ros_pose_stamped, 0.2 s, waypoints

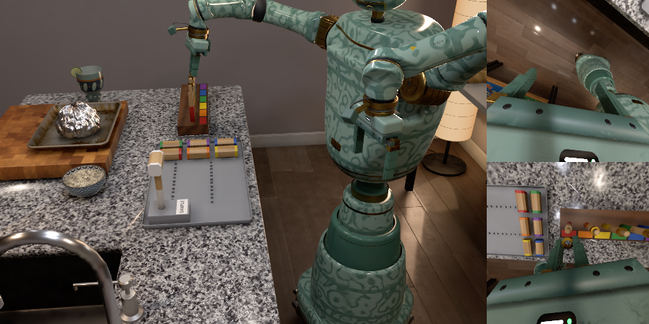R 500 -382 235, 19 0 -98, -2 -100 0, 19. L 297 402 273, 0 0 -100, 0 -100 0, 110. Base. Camera 869 1189 837, -28 -81 -52, -94 34 -2
right_pose: {position: {x: 0.5001, y: -0.3824, z: 0.2351}, orientation: {x: 0.995, y: -0.008, z: 0.097, w: 0.000}}
right_gripper: {position: 0.0186}
left_pose: {position: {x: 0.2969, y: 0.4021, z: 0.2730}, orientation: {x: -1.000, y: 0.000, z: 0.001, w: 0.000}}
left_gripper: {position: 0.1100}
base: {forward: 0.0000, left: 0.0000, turn_left: 0.000}

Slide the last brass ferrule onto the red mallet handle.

right_pose: {position: {x: 0.5045, y: -0.3823, z: 0.2287}, orientation: {x: 0.995, y: -0.008, z: 0.097, w: 0.000}}
right_gripper: {position: 0.0000}
base: {forward: 0.0000, left: -0.0001, turn_left: 0.000}
